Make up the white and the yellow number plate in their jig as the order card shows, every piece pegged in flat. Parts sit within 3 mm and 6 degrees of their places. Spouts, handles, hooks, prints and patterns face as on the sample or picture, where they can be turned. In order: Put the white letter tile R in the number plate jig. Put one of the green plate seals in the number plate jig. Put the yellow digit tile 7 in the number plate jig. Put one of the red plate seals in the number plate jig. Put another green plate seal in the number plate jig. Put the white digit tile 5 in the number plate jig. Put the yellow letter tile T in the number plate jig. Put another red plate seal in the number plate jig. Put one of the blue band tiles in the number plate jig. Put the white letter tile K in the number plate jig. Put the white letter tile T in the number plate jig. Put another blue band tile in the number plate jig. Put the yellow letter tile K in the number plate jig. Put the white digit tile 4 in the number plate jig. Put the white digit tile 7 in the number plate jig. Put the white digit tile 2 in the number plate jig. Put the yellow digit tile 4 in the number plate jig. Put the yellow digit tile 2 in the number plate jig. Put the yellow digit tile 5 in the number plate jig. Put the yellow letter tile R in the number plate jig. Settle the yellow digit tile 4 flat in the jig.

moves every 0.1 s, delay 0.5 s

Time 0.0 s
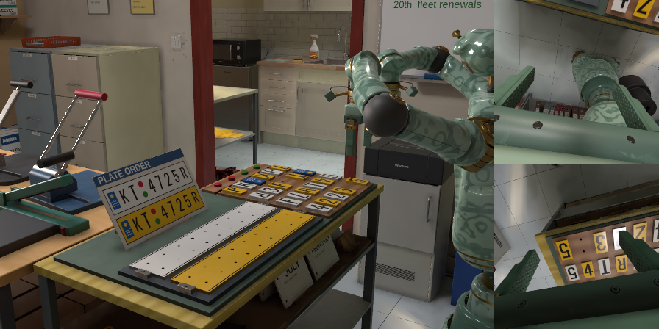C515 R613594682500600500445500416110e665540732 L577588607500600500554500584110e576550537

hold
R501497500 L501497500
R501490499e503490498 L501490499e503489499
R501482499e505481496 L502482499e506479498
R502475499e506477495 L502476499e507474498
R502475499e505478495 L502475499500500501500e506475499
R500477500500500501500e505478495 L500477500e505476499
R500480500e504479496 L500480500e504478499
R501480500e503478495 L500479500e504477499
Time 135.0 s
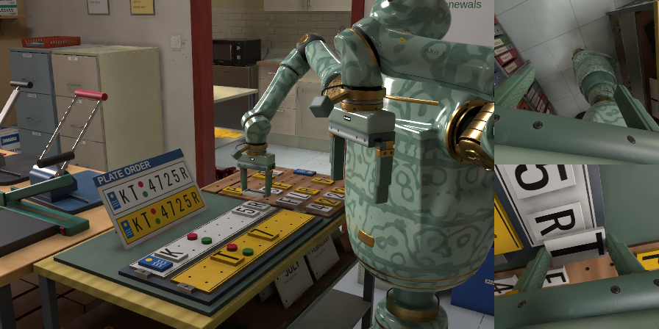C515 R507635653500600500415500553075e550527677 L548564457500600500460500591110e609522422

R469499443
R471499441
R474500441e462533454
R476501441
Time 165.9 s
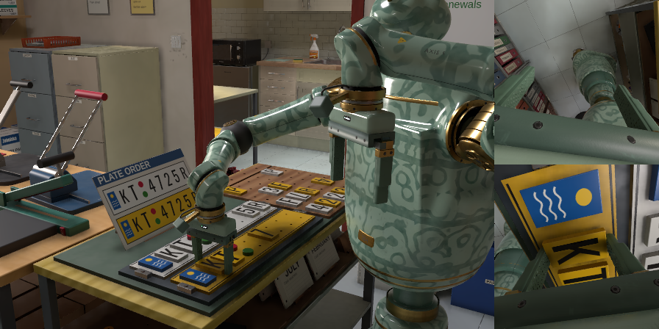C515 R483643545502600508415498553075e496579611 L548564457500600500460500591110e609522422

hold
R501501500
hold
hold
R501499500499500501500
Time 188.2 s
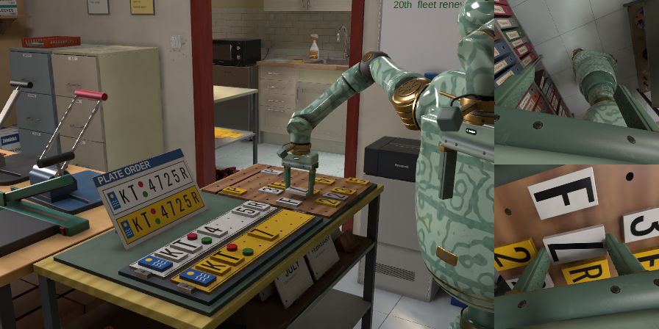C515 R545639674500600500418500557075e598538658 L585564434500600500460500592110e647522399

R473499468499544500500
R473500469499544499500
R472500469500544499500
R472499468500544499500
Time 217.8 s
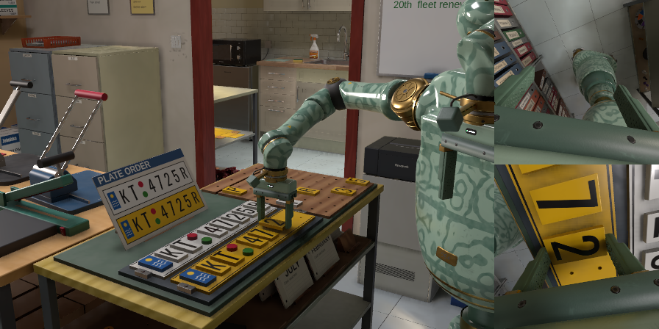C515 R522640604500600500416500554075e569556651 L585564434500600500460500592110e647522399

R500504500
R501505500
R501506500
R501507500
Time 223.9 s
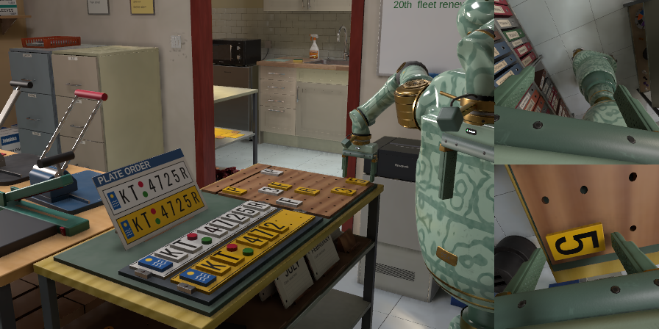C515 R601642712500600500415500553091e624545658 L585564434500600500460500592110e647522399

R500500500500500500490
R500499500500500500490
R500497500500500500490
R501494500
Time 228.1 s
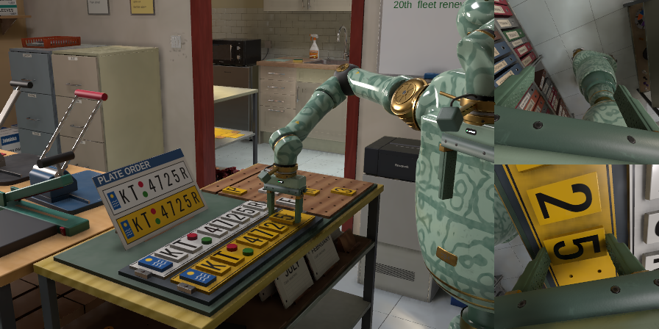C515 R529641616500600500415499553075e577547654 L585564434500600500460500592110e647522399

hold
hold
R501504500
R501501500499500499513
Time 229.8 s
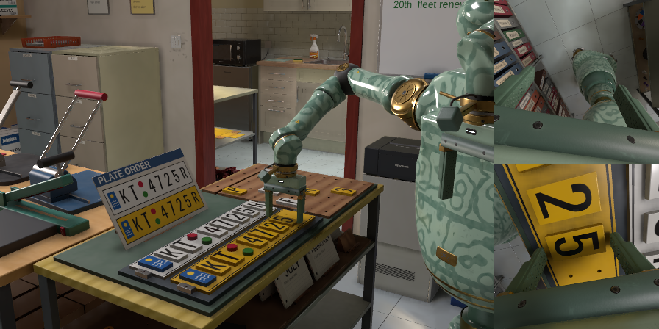C515 R529640616500600500415500553088e577546654 L585564434500600500460500592110e647522399

R520499559
R520500560
R520500560
R520501560501499500500
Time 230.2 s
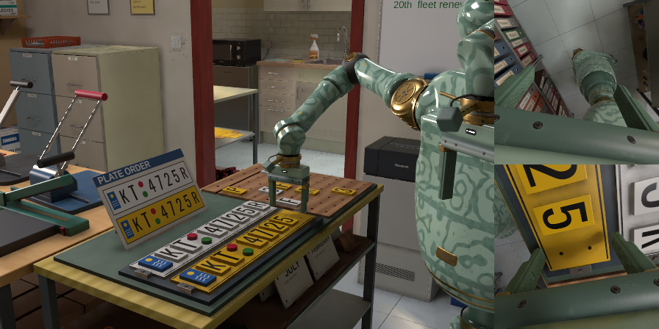C515 R533635628500600500415500553091e583539655 L585564434500600500460500592110e647522399

R520502559
R519504555
R517507549
R512509537
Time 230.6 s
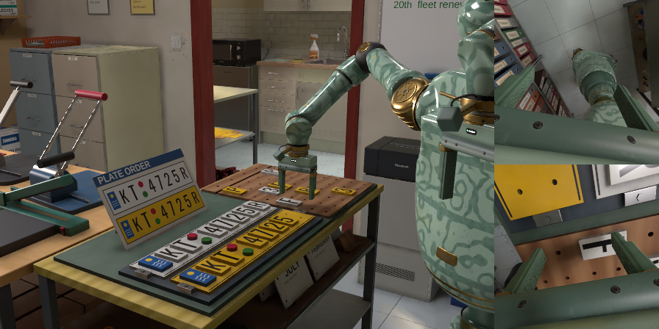C515 R542635653500600500415500553091e593531656 L585564434500600500460500592110e647522399

R508509523e502513503
R504507510e502509502
R501505503e500505501
Re498501500
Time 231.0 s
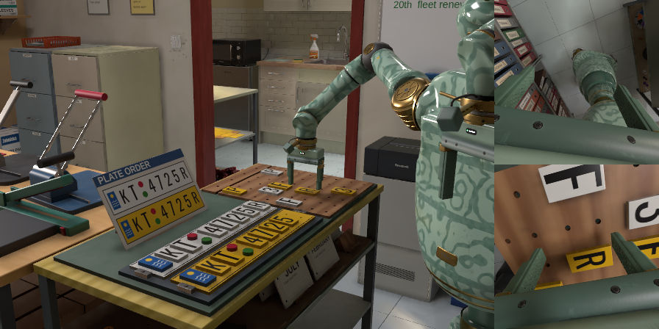C515 R551636678500600500415500553091e598531657 L585564434500600500460500592110e647522399

hold
hold
R500503500500499501500
R501506501
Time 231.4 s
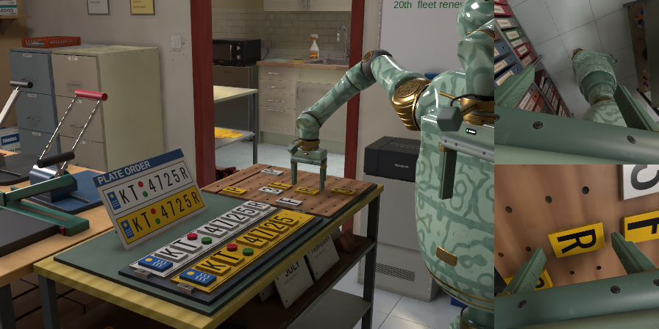C515 R554640687500600500415500552091e599537658 L585564434500600500460500592110e647522399

R500508501500499500500
R500508500
R500506500
R501504500500500500460
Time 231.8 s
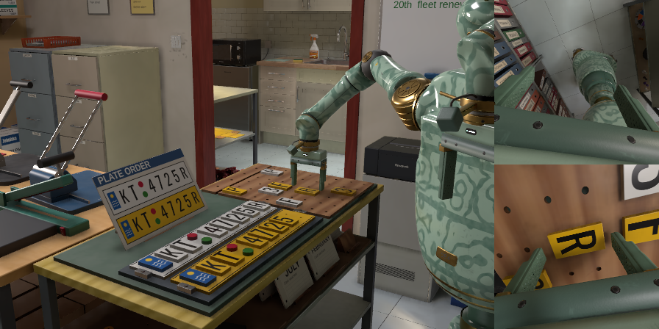C515 R554640687500600500415500552091e598537658 L585564434500600500460500592110e647522399

R501502500500500500460
R500500500500500500460
R500500500500500500490
R500500500500500500490
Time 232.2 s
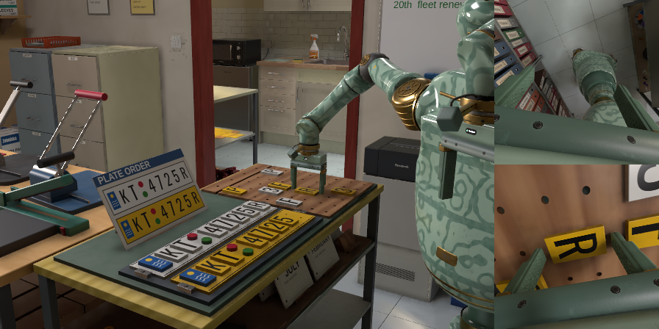C515 R554644687500600500414500551091e597539659 L585564434500600500460500592110e647522399

R500497500500500500490
R500494500
R500489499
R500486497
R498484490
R495485480
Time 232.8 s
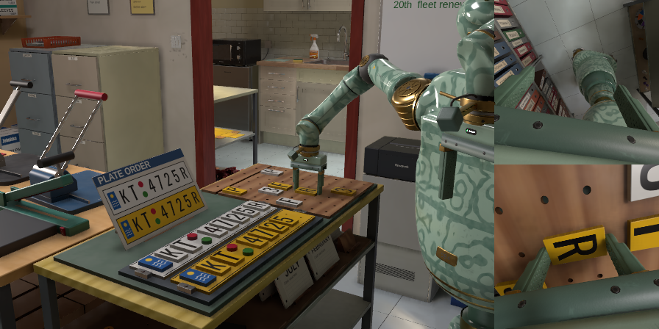C515 R554645687500600500414500551075e597539659 L585564434500600500460500592110e647522399

R491488466500501500500
R487492452
R485495444
R484498440499501500500e491496498
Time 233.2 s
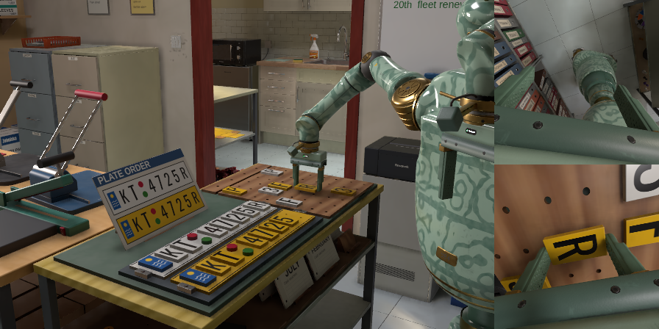C515 R554640687500600500414500551075e598537658 L585564434500600500460500592110e647522399

R484500439e488503499
R484501440499501500500e483506499
R485503444e480510499
R486505450e480516500
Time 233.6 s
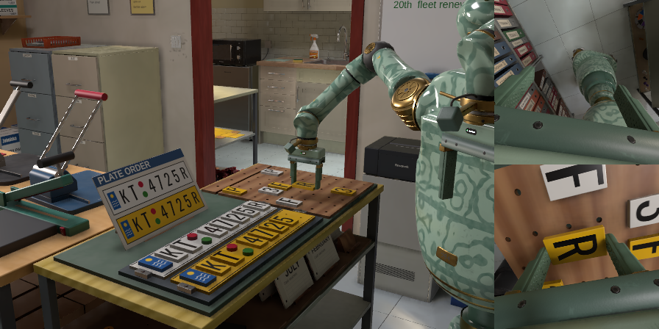C515 R549635673500600501415499552075e599530657 L585564434500600500460500592110e647522399

R490507463499501500500
R494507477
R498506489
R500504496
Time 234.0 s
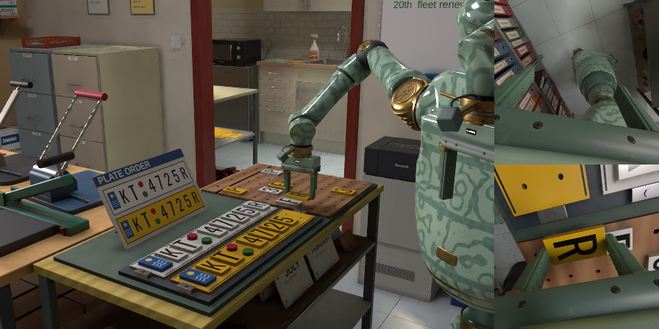C515 R542635646500600500415500553075e593530656 L585564434500600500460500592110e647522399

hold
hold
hold
R500501501
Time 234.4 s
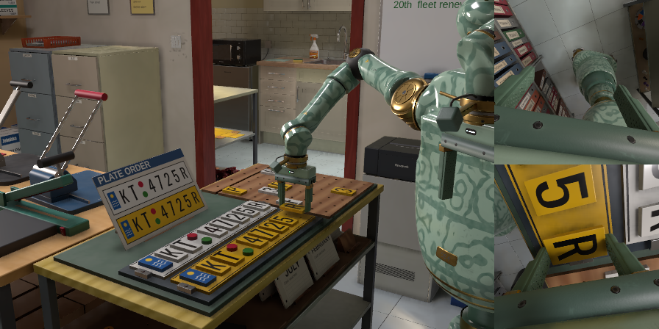C515 R537638630500600500416500554075e586536656 L585564434500600500460500592110e647522399

R500501502
R501502501
R501503501
R500504500
R500505500
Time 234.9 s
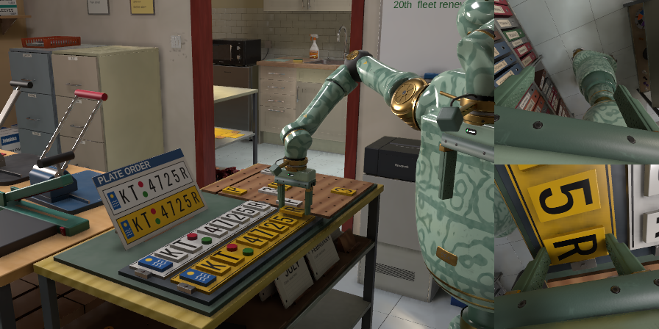C515 R537639629500600500416500554075e585537656 L585564434500600500460500592110e647522399

R501505500
R501506500
R501507500
R501508500500500499500
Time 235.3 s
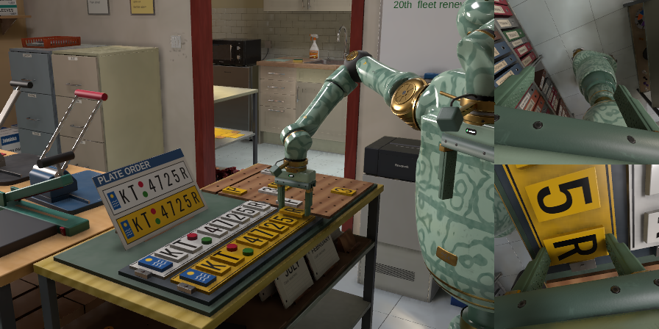C515 R537641629500600500416500554075e584537656 L585564434500600500460500592110e647522399

hold
hold
hold
R501504500
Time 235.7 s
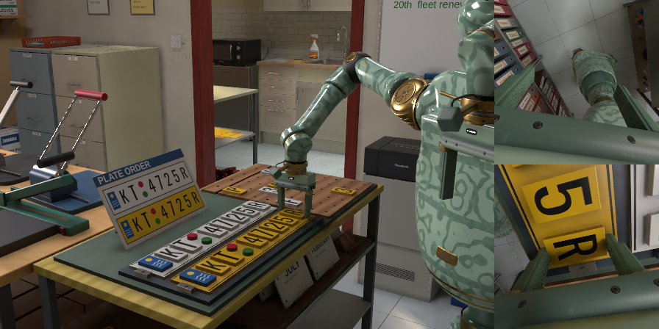C515 R537642629499600500416499554075e584538656 L585564434500600500460500592110e647522399

R501501500500500499513
hold
hold
hold
R500498500
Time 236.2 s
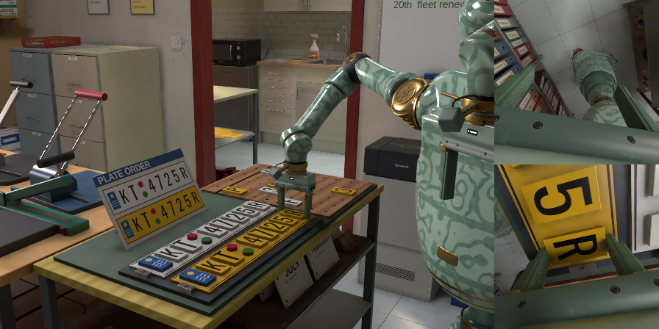C515 R537642629499600500416499554075e583539656 L586564434500600500460500592110e647522399

R500492500
R501483500
R501472500
R500464500
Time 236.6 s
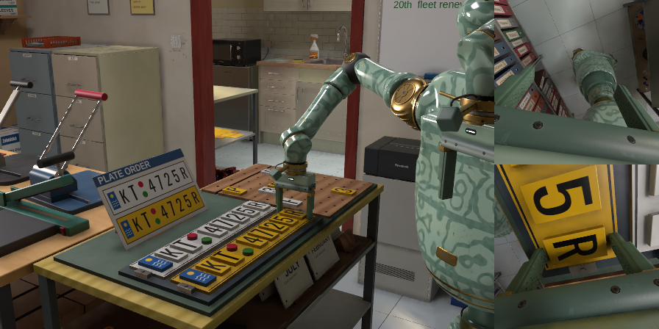C515 R537643629500600500416500554088e583539655 L585564434500600500460500592110e647522399

R500461500
R501462500500500500512
R501469500e514489499
R500479500
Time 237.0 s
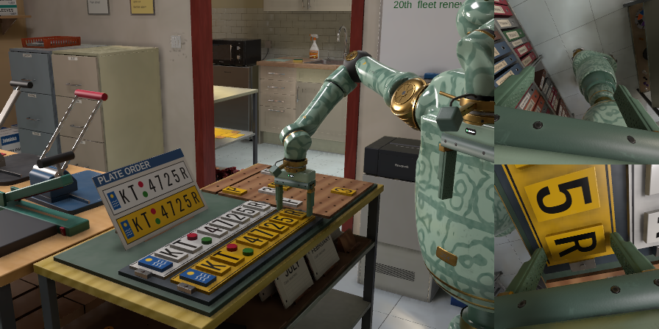C515 R537639629500600500416500554088e585536656 L585564434500600500460500592110e647522399

R500490500
hold
hold
hold
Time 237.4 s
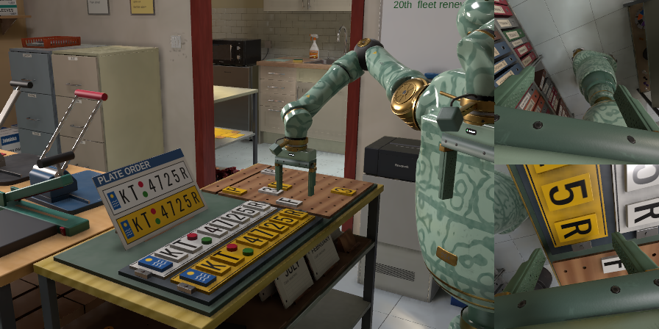C515 R537623629500600500416500554100e592528655 L585564434500600500460500592110e647522399

hold
hold
hold
hold
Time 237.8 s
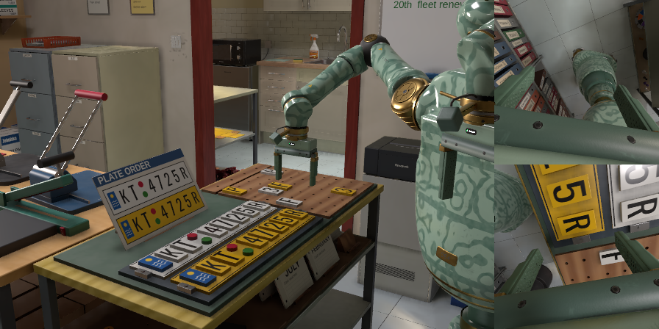C515 R537617629500600500416500554100e595526655 L585564434500600500460500592110e647522399

hold
R498501497500500500460
R494503493500500500460
R486505482500500500460
R478508470500500500478
R470510458
R465511450
R464513445
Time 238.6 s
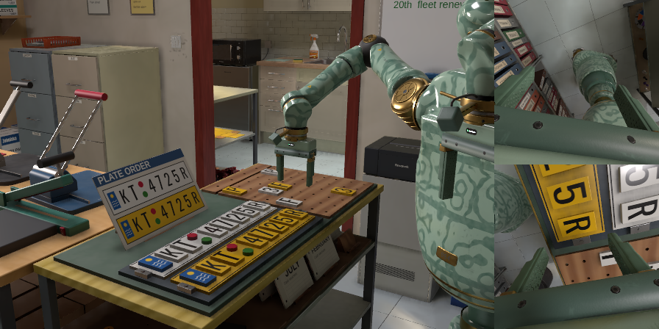C515 R537617628500600500416500554067e594526655 L585564434500600500460500592110e647522399

R465515443500499500500
R468518445e458565467
R473521450
R481523463
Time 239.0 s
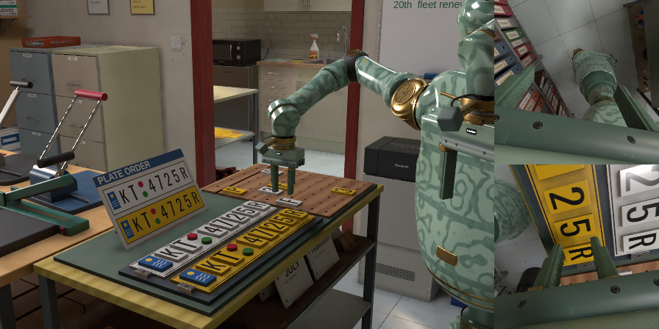C515 R526621613500600500416500554038e582537655 L585564434500600500460500592110e647522399

R489523477
R494517490500500501500
R498512497
R500509500
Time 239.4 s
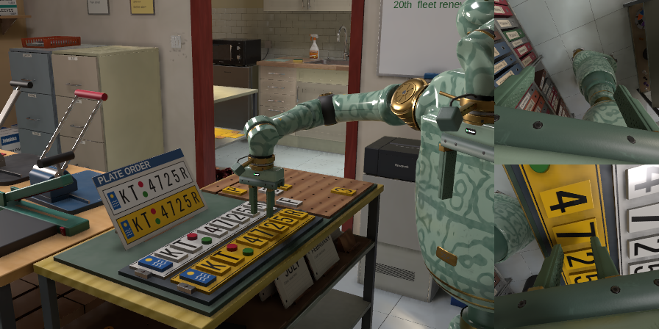C515 R511629589501600500416501554038e562566644 L585564434500600500460500592110e647522399

R501506500
R500505500
R500504501
R501504501
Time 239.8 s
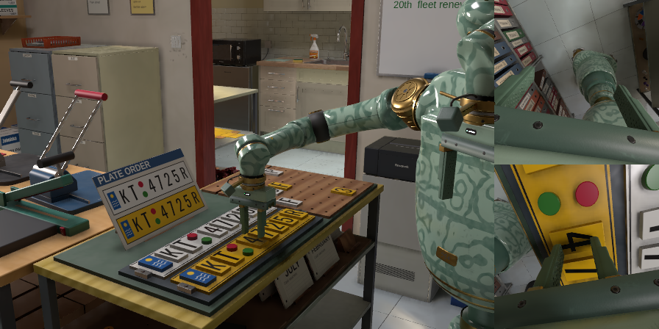C515 R507638581501600500416500554038e554577634 L585564434500600500460500592110e647522399

R501506501
R501508501
R501509501
R501511501
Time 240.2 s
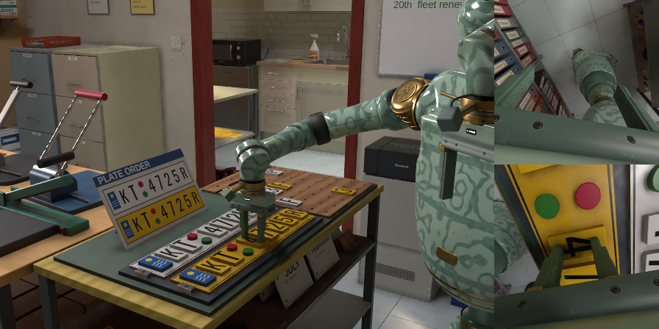C515 R506641580500600500416500554038e554578634 L585564434500600500460500592110e647522399

R501512501
hold
hold
R501506501
R501500501
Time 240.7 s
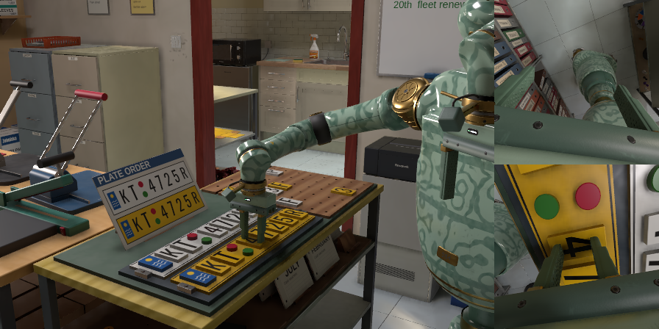C515 R506641580499600500416499554038e554578634 L586564434500600500460500592110e647522399

R501493501
R501485501
R501473500
R501465500
R503463500
R506464501500500500540
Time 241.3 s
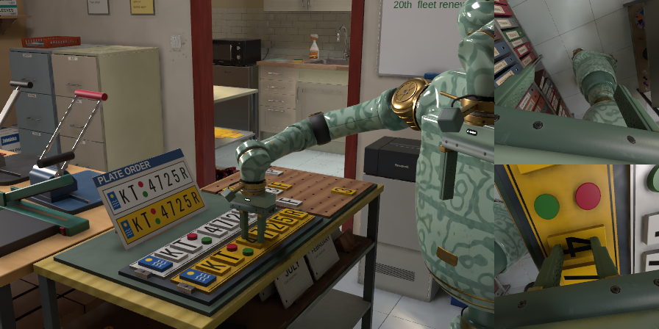C515 R506641580500600501416500554038e554578634 L585564434500600500460500592110e647522399

R511471501500500500540
R514480501500500500540
R516490500500500499523
R516497500
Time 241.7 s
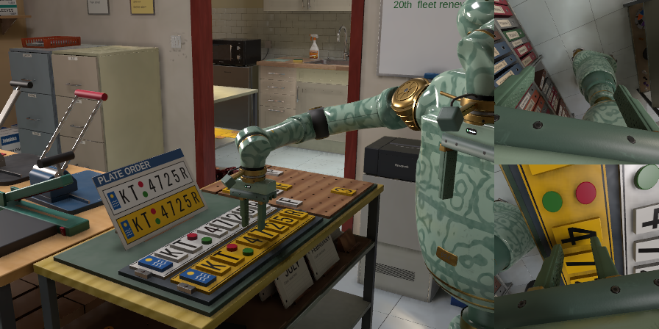C515 R507632581500600500416500554038e554574635 L585564434500600500460500592110e647522399

R515501500
R512501501
R508500500500500500500
R504499500
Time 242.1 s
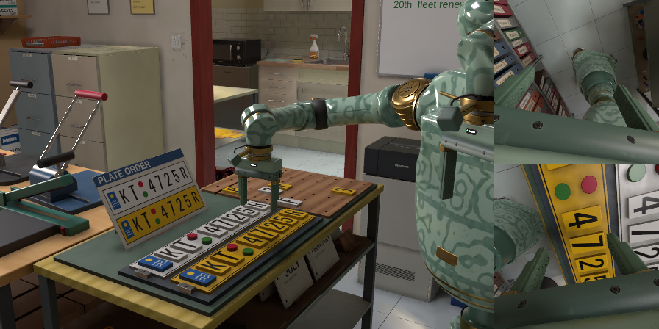C515 R511618581499600500416500554089e555568638 L585564434500600500460500592110e647522399

hold
R500500500
hold
hold
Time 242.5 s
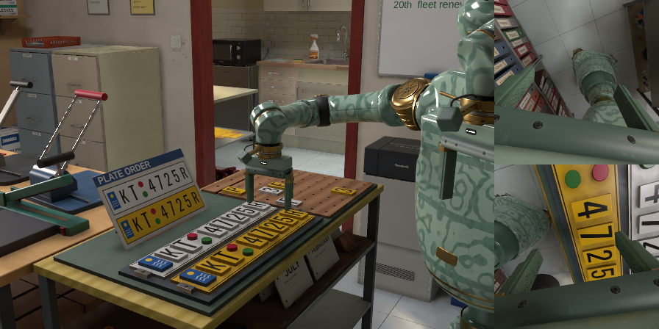C515 R517617581500600500416500554100e557567641 L585564434500600500460500592110e647522399

hold
hold
hold
hold
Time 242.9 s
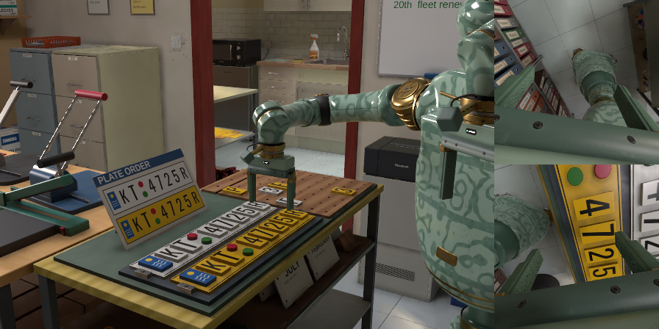C515 R518617581500600500416500554100e557566641 L585564434500600500460500592110e647522399

hold
hold
hold
hold
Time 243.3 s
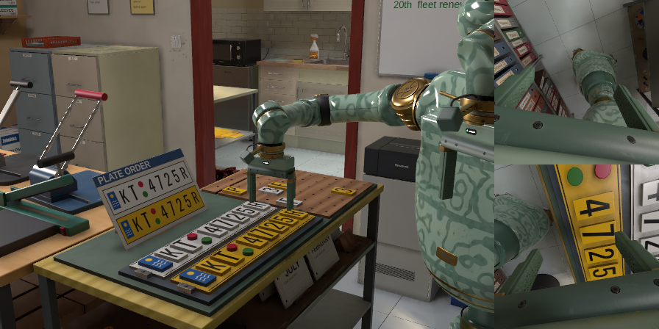C515 R518617581500600500416500554100e557566641 L585564434500600500460500592110e647522399

hold
hold
hold
hold
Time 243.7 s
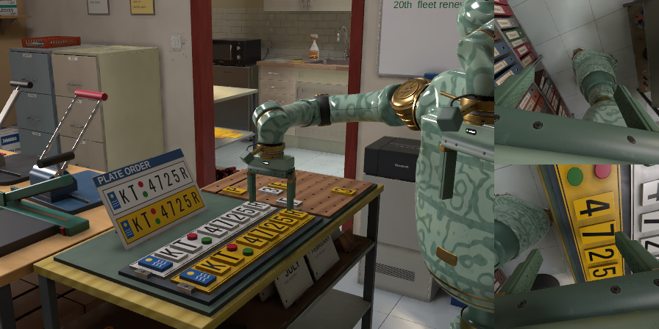C515 R518617581500600500416500554100e557566641 L585564434500600500460500592110e647522399

done
